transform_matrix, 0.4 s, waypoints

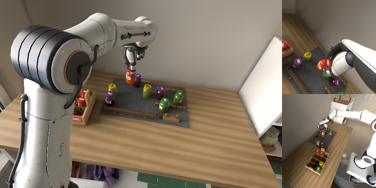R 700 -123 249, 1 -1 -100, 95 31 1, 34, tips 21 36 176, 34 91 178, 9 92 177, -15 60 80, -31 59 72. Base. Camera -43 -206 743, 74 2 -67, 9 -99 7
matrix: -0.313 0.950 0.012 0.700 0.950 0.313 -0.008 -0.123 -0.011 0.009 -1.000 0.249; gripper: 0.034; thumb: 0.021 0.036 0.176; index: 0.034 0.091 0.178; middle: 0.009 0.092 0.177; ring: -0.015 0.060 0.080; little: -0.031 0.059 0.072
base: 0.000 0.000 0.000

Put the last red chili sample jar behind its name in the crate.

matrix: -0.700 0.715 0.000 0.612 0.715 0.700 0.004 -0.021 0.003 0.003 -1.000 0.255; gripper: 0.019; thumb: 0.023 0.064 0.169; index: 0.032 0.077 0.174; middle: 0.008 0.081 0.173; ring: -0.015 0.061 0.080; little: -0.030 0.059 0.072
